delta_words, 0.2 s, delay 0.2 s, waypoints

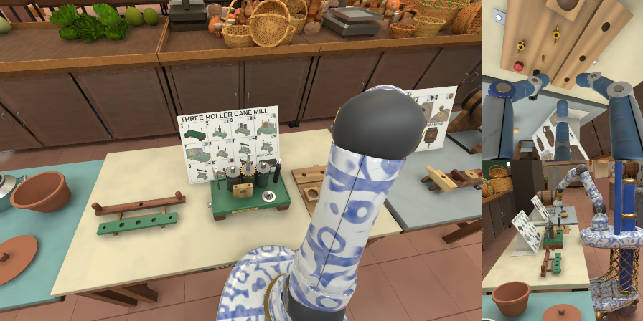R 385 553 475, 13 96 23, -13 -21 97, 42, tips 0 -29 146, 25 14 147, -25 14 146. Base. Head -5 48. Camera 721, 0 74 67, 100 0 0

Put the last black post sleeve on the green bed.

R right 82 down 21 tipnear 8 cw 29 tipleft 8t500500500i500500500m500500500 B500500500
